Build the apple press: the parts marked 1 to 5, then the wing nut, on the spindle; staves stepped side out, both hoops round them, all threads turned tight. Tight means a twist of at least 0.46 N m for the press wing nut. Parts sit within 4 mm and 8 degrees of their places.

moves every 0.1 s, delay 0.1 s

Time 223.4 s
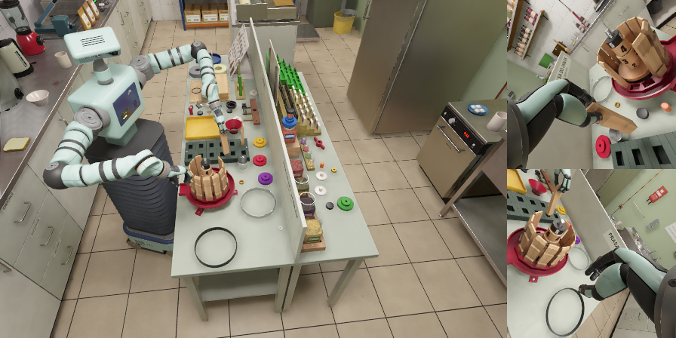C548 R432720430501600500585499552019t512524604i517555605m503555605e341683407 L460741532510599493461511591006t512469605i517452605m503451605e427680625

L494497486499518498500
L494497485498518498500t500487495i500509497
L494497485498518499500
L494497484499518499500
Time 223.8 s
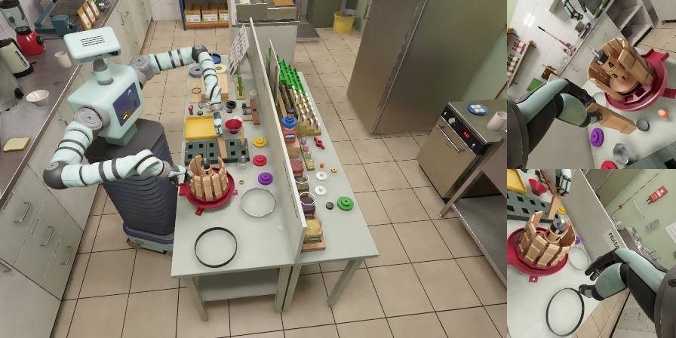C548 R432720430501600500585499552019t512524604i517555605m503555605e341683407 L458741525510599488487513598006t512469604i518452605m503451605e429684620

L493497483499518499500
L493497482498518499500
L493499481497518499500
L493501481498518499500e505516477
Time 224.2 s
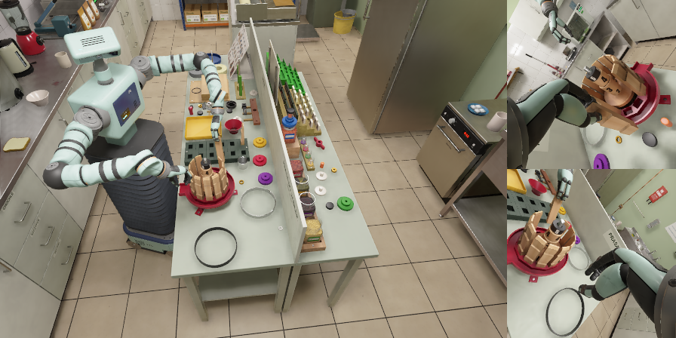C548 R432720430501600500585499552019t512524604i517555605m503555605e341683407 L456740516507598484515515598006t511469604i518452605m503451605e432692613

L492503481498517499500
L492506483498516499500
L494506487498512499500
L496506493499507499500
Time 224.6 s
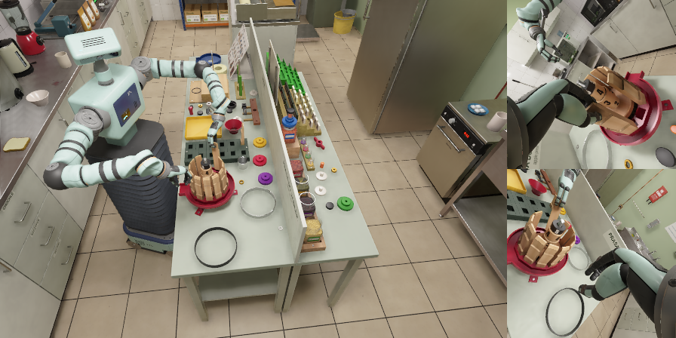C548 R432720430501600500585499552019t512524604i517555605m503555605e341683407 L453743508504598480537517591006t511469604i518452605m503451605e433698603

L497503498499503499500
L498500501500501500500
hold
hold
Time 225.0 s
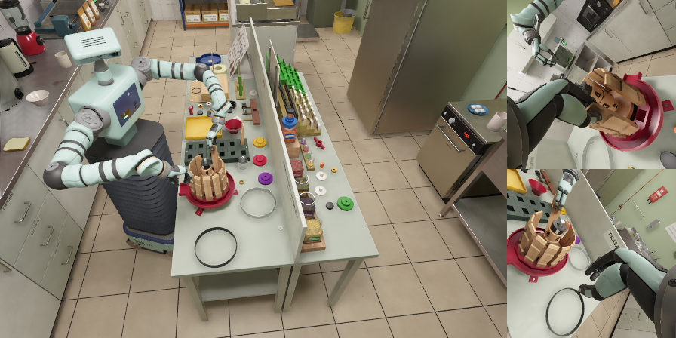C548 R432720430501600500585499552019t512524604i517555605m503555605e341683407 L453744507503598480540517590006t511469604i518452605m503451605e433699602

hold
hold
hold
hold
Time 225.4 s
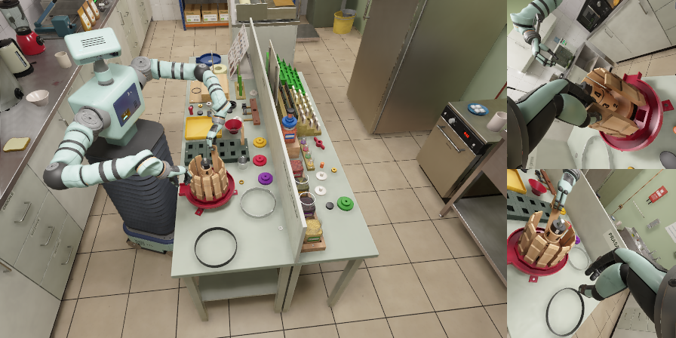C548 R432720430501600500585499552019t512524604i517555605m503555605e341683407 L453744507503598480540517590006t511469604i518452605m503451605e433699602

L500504500497497500500
L500508499495495501500t502487495
L499506500496497501500
L499503501
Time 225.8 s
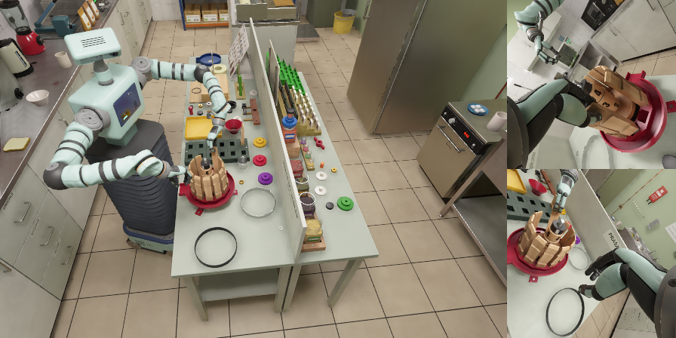C548 R432720430501600500585499552019t512524604i517555605m503555605e341683407 L453747506503597475536522591006t512469604i518452605m503451605e432703603

L498501503
L497500505
L498499506501500500500
L500499503502500502500
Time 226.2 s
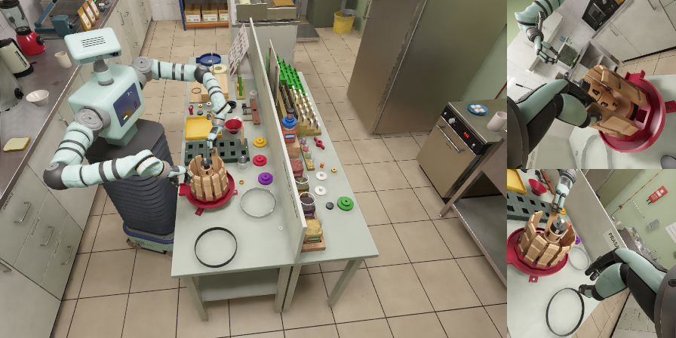C548 R432720430501600500585499552019t512524604i517555605m503555605e341683407 L453748508503597476536522591006t512469604i518452605m503451605e432703605

L505501494506500505500
L508502486510500506500
L504503483511500502500
L498505485509500498500
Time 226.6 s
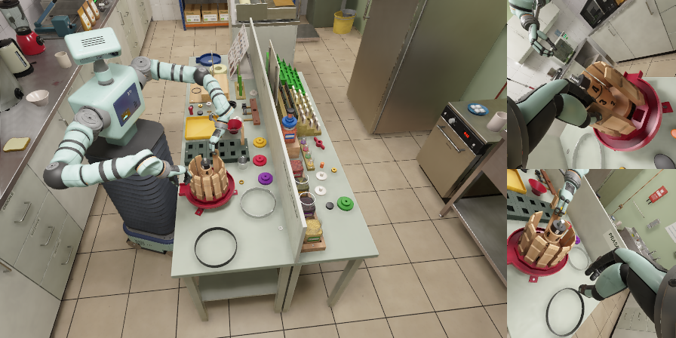C548 R432720430501600500585500552019t512524604i517555605m503555605e341683407 L455750503497599488534513593006t512469604i518452605m503451605e433701593

L495506490507500497500
L495505494504500497500
L497502498502500498500
hold
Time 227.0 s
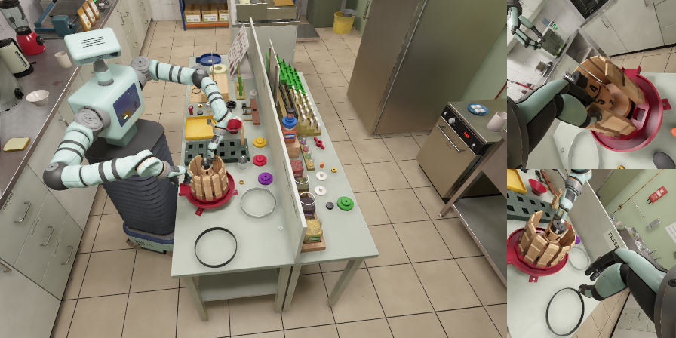C548 R432720430501600500585499552019t512524604i517555605m503555605e341683407 L454753499500600495535504594006t512469604i518452605m503451605e433699587

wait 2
Lt502490497i499507498m501504498
Lt500497499i500502499m500501499
Lt500501500i500499500m500499500
Lt500501500
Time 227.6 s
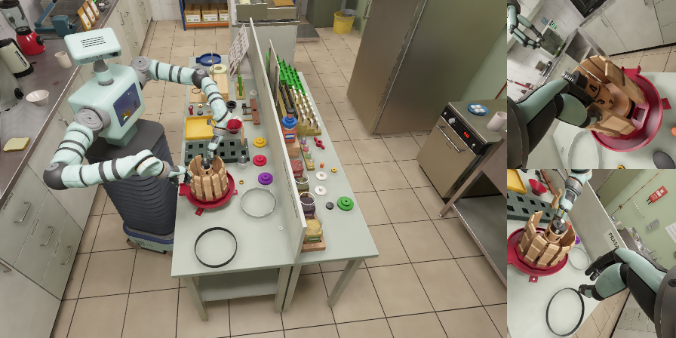C548 R432720430501600500585499552019t512524604i517555605m503555605e341683407 L454753499500600496535504594008t512471604i518451605m503450605e433699587

Lt500502500i500498500m500498500
Lt500502500i500498500m500497500
Lt500502500i500497500
Lm500499500
Lt501501500
Lt501501500
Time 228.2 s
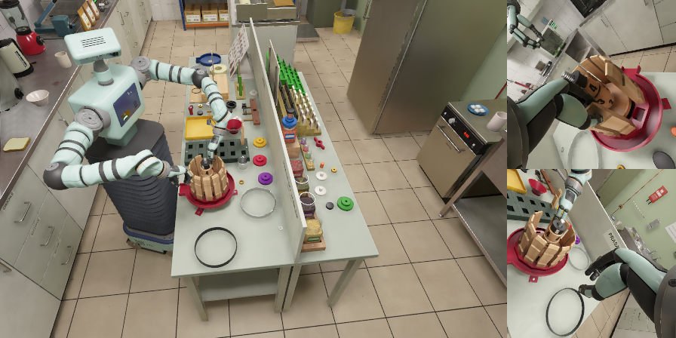C548 R432720430501600500585499552019t512524604i517555605m503555605e341683407 L454753499500600495535504594014t512474604i518447605m503447605e433699587

hold
hold
L499487502t500503500i500498500m500498500e501491499
L500475504500499500500i500497500m500497500e501483504
L505476513500493500500t500504500i500496500m500496500
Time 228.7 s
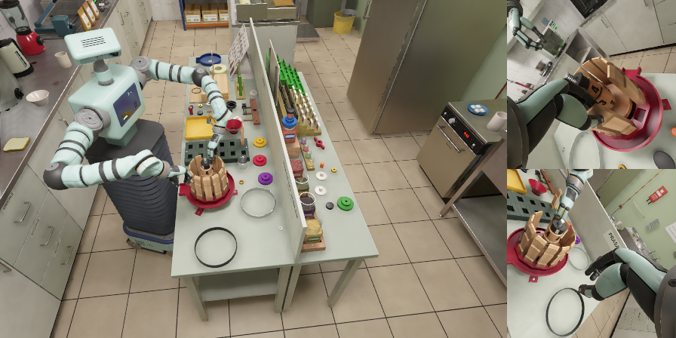C548 R432720430501600500585499552019t512524604i517555605m503555605e341683407 L454749500500600495535504594016t512475604i518446605m503446605e433698587

L509483523500487500500
L511491528500484500500i500499500
L512496529500482500500
L512499527500481501500
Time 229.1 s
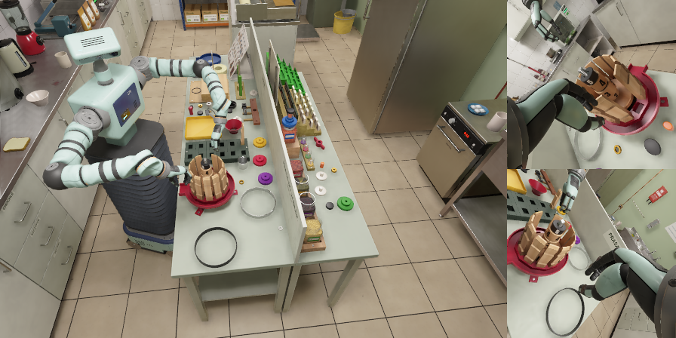C548 R432720430501600500585499552019t512524604i517555605m503555605e341683407 L459744511502600496511504599022t512478604i518443605m503443605e433690601

L511500525501481501500e498485520
L510501523501481500500
L509501523500482500500
L509500522500482500500
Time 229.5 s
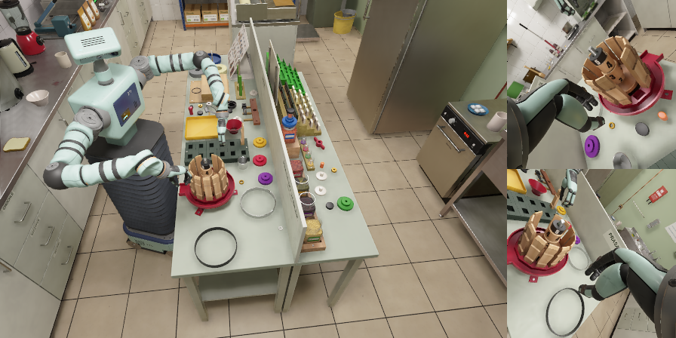C548 R432720430501600500585499552019t512524604i517555605m503555605e341683407 L464744521502600497483504598022t512478604i518444605m503443605e432683610

L509500522501481500500
L509500521501481500500
L509500521500481500500
L509501520500481501500
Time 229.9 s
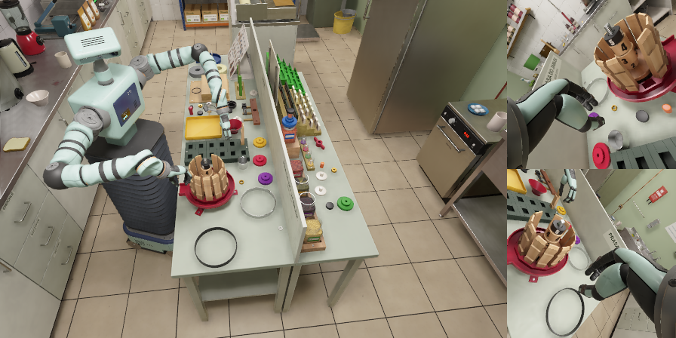C548 R432720430501600500585499552019t512524604i517555605m503555605e341683407 L468745530503600498455503589022t512478604i518444605m503443605e430676615

L509501520500481501500
L508500520501481500500
L508500521501481500500e497492504
L508501520500481500500
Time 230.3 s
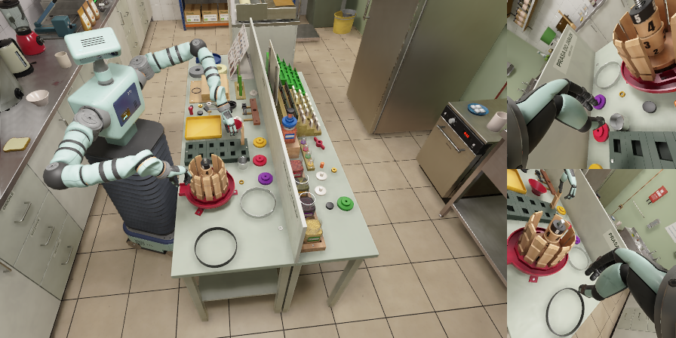C548 R432720430501600500585499552019t512524604i517555605m503555605e341683407 L472746539502600499432502573022t512478604i518444605m503443605e428672618

L508502520500481501500
L508502521500481501500
L508502522500481500500
L509502522500481500500
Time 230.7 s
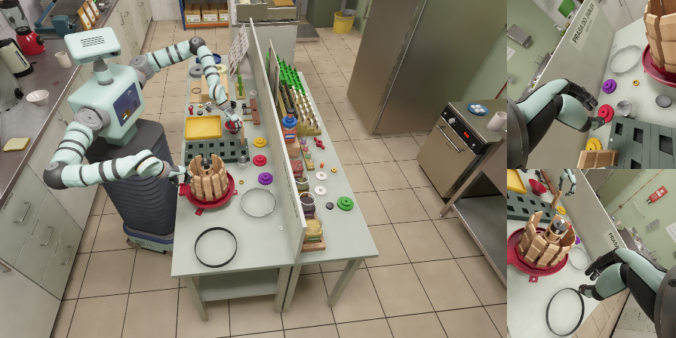C548 R432720430501600500585499552019t512524604i517555605m503555605e341683407 L476747547502600500414502551022t512478604i518444605m503443605e427672621

L509502522500481501500
L509502522501481500500
L509502523501481500500
L510502524500481500500
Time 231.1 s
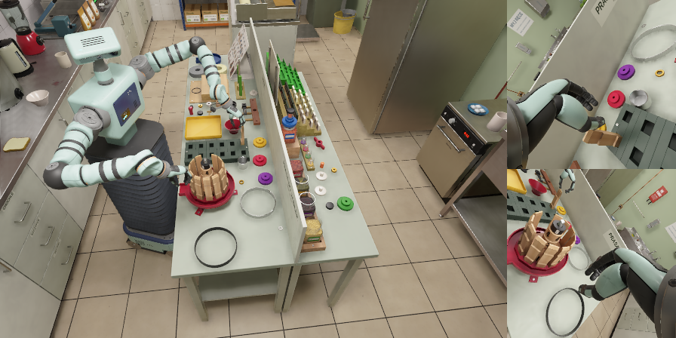C548 R432720430501600500585499552019t512524604i517555605m503555605e341683407 L480749557501600500403501524022t512478604i518444605m503443605e426672623

L511504525500482500500e500499499
L511506526500482500500
L510507525500483500500
L507509519500488500500
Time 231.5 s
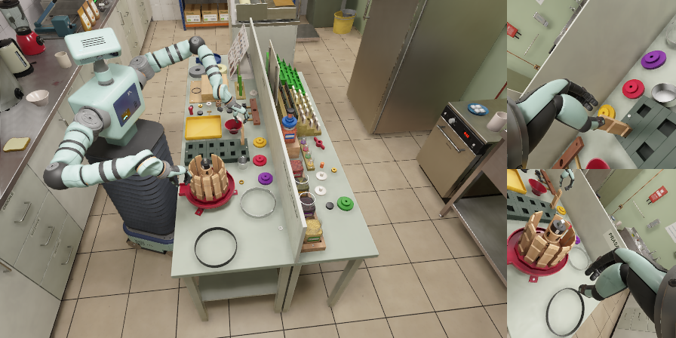C548 R432720430501600500585499552019t512524604i517555605m503555605e341683407 L485751567500600500400500499022t512478604i518444605m503443605e426672623

L504509512500492500500
L502505505
L500501502500499500500
hold
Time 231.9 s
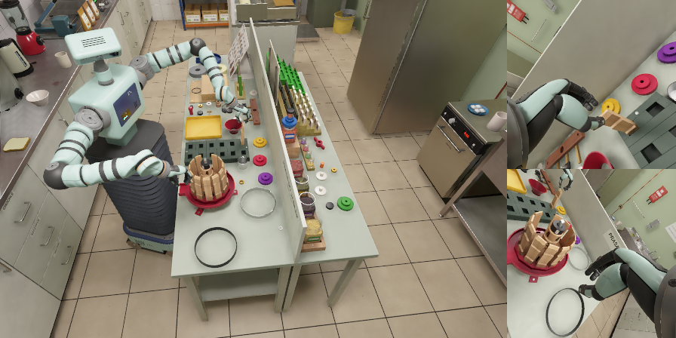C548 R432720430501600500585499552019t512524604i517555605m503555605e341683407 L487755571500600500401500489022t512478604i518444605m503443605e427675623

hold
hold
L499508501
L499518502t501497500i500503500m500502500
L499521502t501495500i500506500m500504500
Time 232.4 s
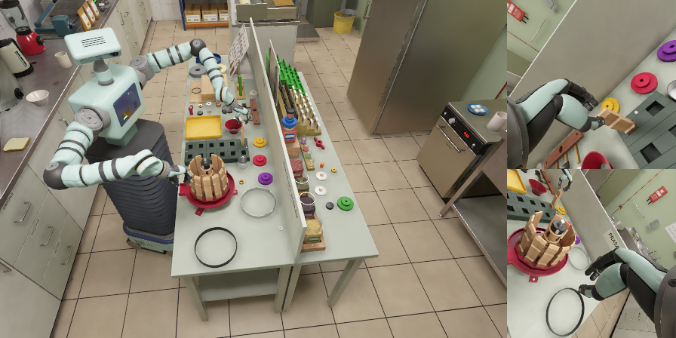C548 R432720430501600500585499552019t512524604i517555605m503555605e341683407 L486759571500600500401500489022t512478604i518444605m503443605e427677623

L499519501m500504500
L499511501t500496500i500506500m500505500
Lt500496500i500506500m500505500
Lt500496500i500506500m500505500
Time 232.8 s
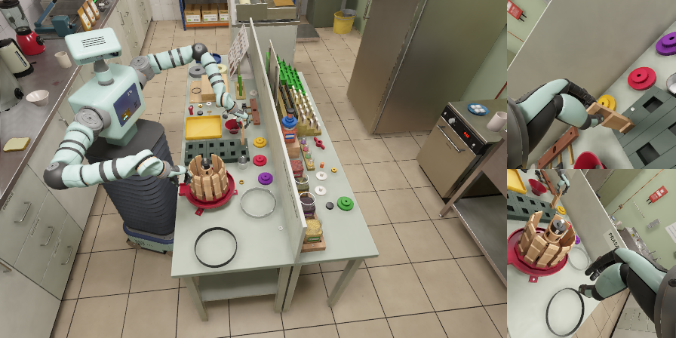C548 R432720430501600500585499552019t512524604i517555605m503555605e341683407 L487765571500600500401500489010t513473604i518451606m503449605e428681622

Lt500496500i500507500m500505500
Lt500501500i500501499m500505500
Lt500497499i499504499m500501500
Lt501490497i499506497m500501499
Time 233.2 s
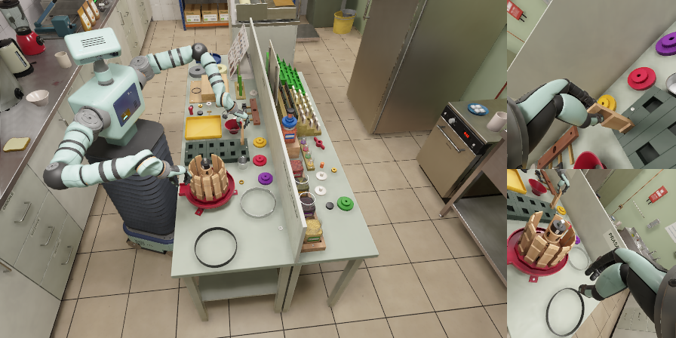C548 R432720430501600500585499552019t512524604i517555605m503555605e341683407 L486765571500600500401500489008t513474605i518454606m503453606e428681622

Lt501484495i499509496m501501498
L499497501t502484495i499510496m501503498
L499487501i499511496
L499476500m500504498
